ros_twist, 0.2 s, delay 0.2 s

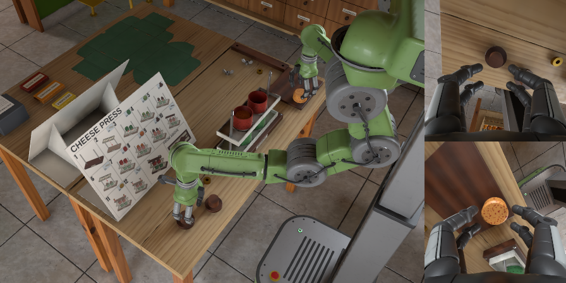R 347 -357 66, 0 0 -100, -84 55 0, 58, tips 19 -37 146, 18 37 146, -18 37 147, -18 -37 147. L 404 347 88, 0 0 -100, 20 -98 0, 44, tips 18 30 147, 18 -30 146, -18 -30 146, -18 30 146. Base. Camera -14 878 1203, 35 -55 -76, -84 -54 0

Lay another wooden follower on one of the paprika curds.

right_twist: {linear: {x: -0.002, y: 0.001, z: -0.022}, angular: {x: 0.00, y: 0.00, z: 0.00}}
right_gripper: {position: 0.027}
right_thumb: {thumb_x: -0.005, thumb_y: 0.009, thumb_z: -0.003}
right_index: {index_x: 0.000, index_y: -0.013, index_z: -0.001}
right_middle: {middle_x: 0.000, middle_y: -0.011, middle_z: 0.000}
right_ring: {ring_x: 0.000, ring_y: 0.011, ring_z: 0.000}
left_twist: {linear: {x: 0.000, y: 0.000, z: 0.000}, angular: {x: 0.00, y: 0.00, z: 0.00}}
left_gripper: {position: 0.044}
left_thumb: {thumb_x: 0.000, thumb_y: 0.000, thumb_z: 0.000}
left_index: {index_x: 0.000, index_y: 0.000, index_z: 0.000}
left_middle: {middle_x: 0.000, middle_y: 0.000, middle_z: 0.000}
left_ring: {ring_x: 0.000, ring_y: 0.000, ring_z: 0.000}
cmd_vel: {linear: {x: 0.000, y: 0.000}, angular: {z: 0.00}}
